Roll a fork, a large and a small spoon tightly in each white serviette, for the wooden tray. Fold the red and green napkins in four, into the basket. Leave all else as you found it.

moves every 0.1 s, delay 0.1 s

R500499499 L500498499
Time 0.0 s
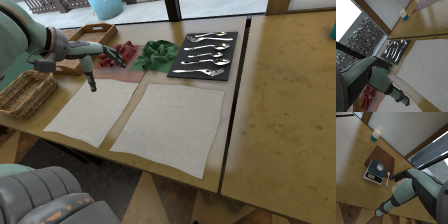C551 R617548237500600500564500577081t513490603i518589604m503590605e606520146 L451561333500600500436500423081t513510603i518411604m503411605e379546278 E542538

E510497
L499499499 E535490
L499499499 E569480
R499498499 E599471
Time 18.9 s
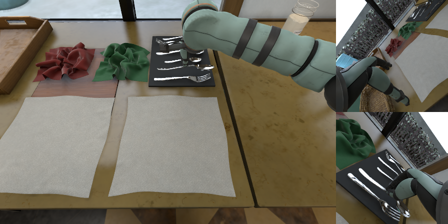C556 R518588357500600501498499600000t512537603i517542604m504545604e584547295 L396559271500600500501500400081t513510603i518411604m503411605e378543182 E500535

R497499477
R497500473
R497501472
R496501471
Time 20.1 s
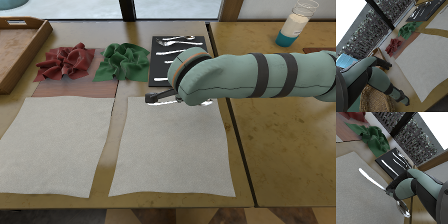C556 R513591321500600501498499600000t512537603i517542604m504545604e589544293 L396559271500600500501500400081t513510603i518411604m503411605e378543182 E500535

R496501471
R496501471
R497501471
R497501472
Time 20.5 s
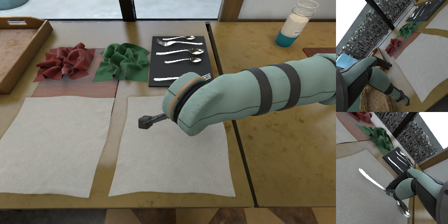C556 R511592308500600501498499600000t512537603i517542604m504545604e586542294 L396559271500600500501500400081t513510603i518411604m503411605e378543182 E500535

R497502476
R498503480
R499502482
R499503482
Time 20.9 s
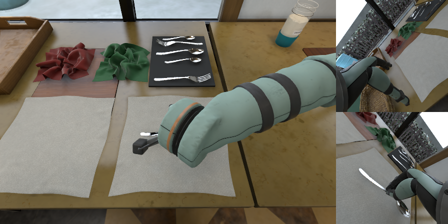C556 R510593299500600501498499600000t512537603i517542604m504545604e582539295 L396559271500600500501500400081t513510603i518411604m503411605e378543182 E500535

R499503482
R499503483
R500503488
R500502494
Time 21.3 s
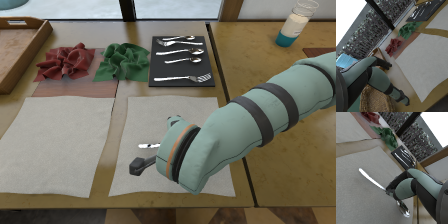C556 R510596293500600500498500600000t512537603i517542604m504545604e578538296 L396559271500600500501500400081t513510603i518411604m503411605e378543182 E500535

R501502497
R501503497
R501503497
R501503497
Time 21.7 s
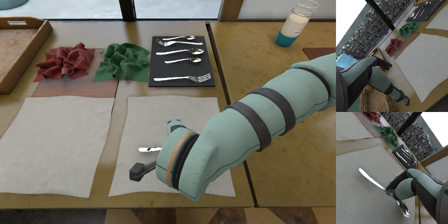C556 R510597292500600500498500600000t512537603i517542604m504545604e578539296 L396559271500600500501500400081t513510603i518411604m503411605e378543182 E500535

hold
hold
hold
R500499499
R500500499
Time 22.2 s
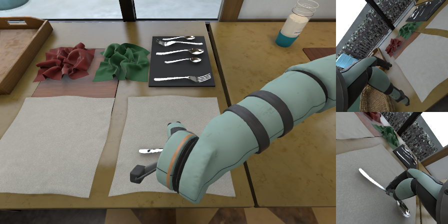C556 R510598291500600500498500600000t512537603i517542604m504545604e577540296 L396559271500600500501500400081t513510603i518411604m503411605e378543182 E500535

R501500499
R501500499
hold
R501499499
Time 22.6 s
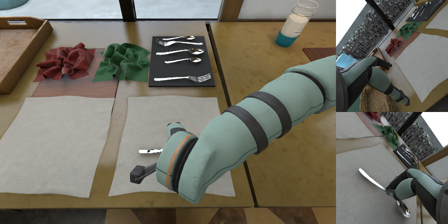C556 R510599291500600500498500600000t512537603i517542604m504545604e577540296 L396559271500600500501500400081t513510603i518411604m503411605e378543182 E500535

hold
hold
hold
Rt502506497i500497498m500501499
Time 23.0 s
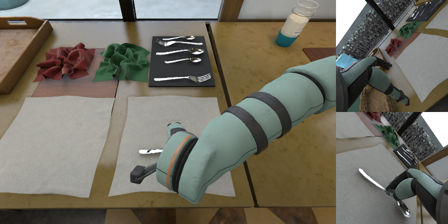C556 R510599291500600500498500600000t512537603i517542604m504545604e577540296 L396559271500600500501500400081t513510603i518411604m503411605e378543182 E500535

Rt501492501i501509501m499510501
Rt501482502i501517501m499515501
Rt501481502i501516501m500515501
Ri500512500
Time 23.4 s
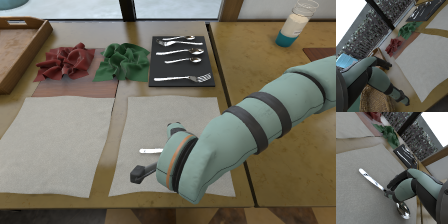C556 R510599291500600500498500600021t513523604i518556605m503558605e577540296 L396559271500600500501500400081t513510603i518411604m503411605e378543182 E500535

Ri500505500m500504500
hold
hold
hold
hold
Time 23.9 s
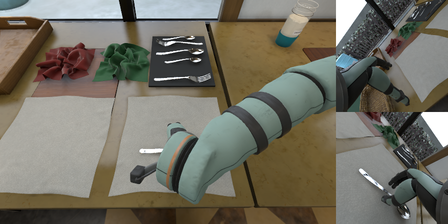C556 R510599291500600500498500600032t513517604i518561605m503562605e577540296 L396559271500600500501500400081t513510603i518411604m503411605e378543182 E500535

hold
R501493500
R501488500
R500486500
R500486502
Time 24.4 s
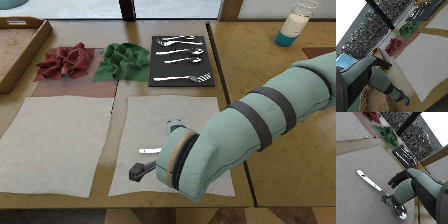C556 R510595292500600500498500600032t513517604i518561605m503562605e578537296 L396559271500600500501500400081t513510603i518411604m503411605e378543182 E500535

R502488507e507499499
R502489512e509503499
R503489515e509502498
R503489517e509502497
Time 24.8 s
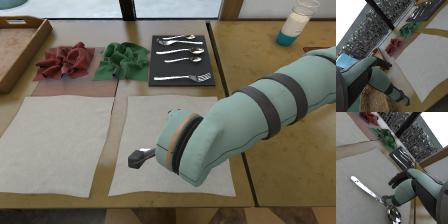C556 R510590296500600500498500600032t513517604i518561605m503562605e581536295 L396558271500600500501500400081t513510603i518411604m503411605e378543182 E500535

R504493526e513509497
R505497536e514516497
R506499542
R506499543
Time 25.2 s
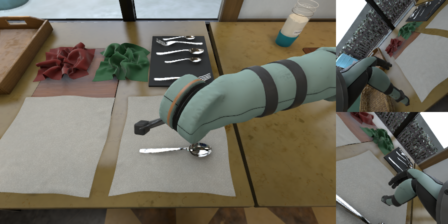C556 R512589312500600500498500600032t513517604i518561605m503562605e587541294 L396559271500600500501500400081t513510603i518411604m503411605e378543182 E500535

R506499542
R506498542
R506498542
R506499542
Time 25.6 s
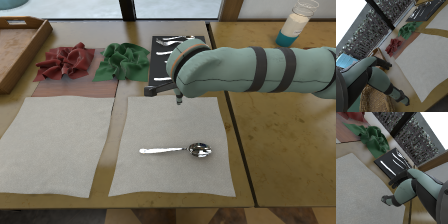C556 R514589331500600499498501600032t513517604i518561605m503562605e588545294 L396559271500600500501500400081t513510603i518411604m503411605e378543182 E500535

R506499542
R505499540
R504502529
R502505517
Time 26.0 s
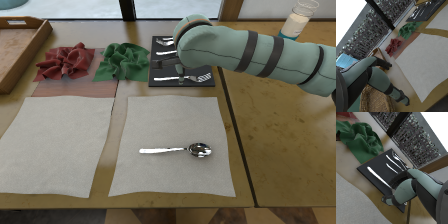C556 R515590347500600499498501600032t513517604i518561605m503562605e585548294 L396559271500600500501500400081t513510603i518411604m503411605e378543182 E500535

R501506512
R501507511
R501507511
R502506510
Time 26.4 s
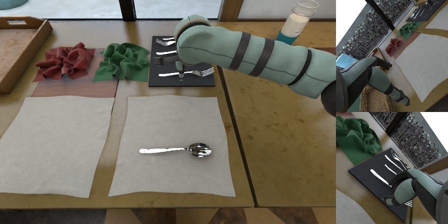C556 R516593353500600500498500600032t513517604i518561605m503562605e583551295 L396559271500600500501500400081t513510603i518411604m503411605e378543182 E500535

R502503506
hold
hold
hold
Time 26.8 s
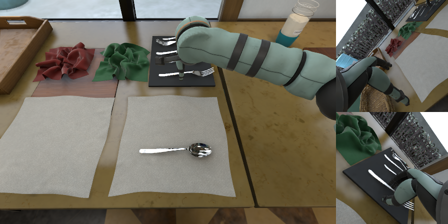C556 R516595355500600500498500600032t513517604i518561605m503562605e582551295 L396559271500600500501500400081t513510603i518411604m503411605e378543182 E500535

hold
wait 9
R504498504500499500500
R507499509500498500500
R508499511500498500500
